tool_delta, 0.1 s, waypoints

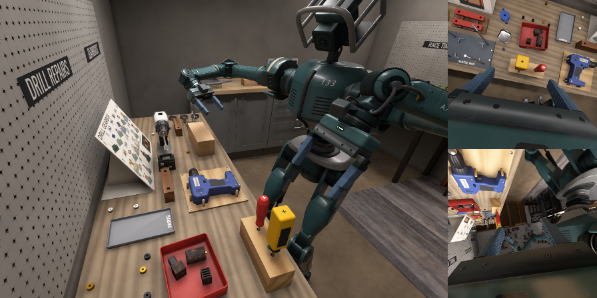R -36 323 905, 62 50 -60, 69 1 72, 78. L 200 274 377, -46 87 -15, -31 0 95, 110. Base. Camera 592, 1 50 87, 100 -3 0

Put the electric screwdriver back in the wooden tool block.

R500500500500499499500 L501500497499500501500 B500499500
